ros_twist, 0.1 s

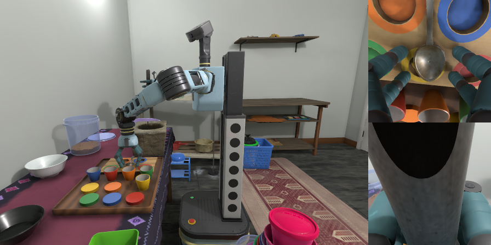R 525 -321 1076, 95 31 -5, 31 -95 0, 0, tips 19 12 115, 19 -17 84, -19 -20 80, -19 10 103. L 409 344 744, -1 6 -100, -98 -20 0, 52, tips 19 34 131, 19 -34 131, -19 -34 131, -19 34 131. Base. Camera 118 1118 1106, 5 -97 -22, -100 -5 -2

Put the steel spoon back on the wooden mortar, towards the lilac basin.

right_twist: {linear: {x: 0.000, y: 0.000, z: 0.000}, angular: {x: 0.00, y: 0.00, z: 0.00}}
right_gripper: {position: 0.000}
right_thumb: {thumb_x: 0.000, thumb_y: 0.000, thumb_z: 0.000}
right_index: {index_x: 0.000, index_y: 0.000, index_z: 0.000}
right_middle: {middle_x: 0.000, middle_y: 0.000, middle_z: 0.000}
right_ring: {ring_x: 0.000, ring_y: 0.000, ring_z: 0.000}
left_twist: {linear: {x: 0.000, y: 0.000, z: 0.000}, angular: {x: 0.00, y: 0.00, z: 0.00}}
left_gripper: {position: 0.052}
left_thumb: {thumb_x: 0.000, thumb_y: 0.000, thumb_z: 0.000}
left_index: {index_x: 0.000, index_y: 0.000, index_z: 0.000}
left_middle: {middle_x: 0.000, middle_y: 0.000, middle_z: 0.000}
left_ring: {ring_x: 0.000, ring_y: 0.000, ring_z: 0.000}
cmd_vel: {linear: {x: 0.000, y: 0.000}, angular: {z: 0.00}}
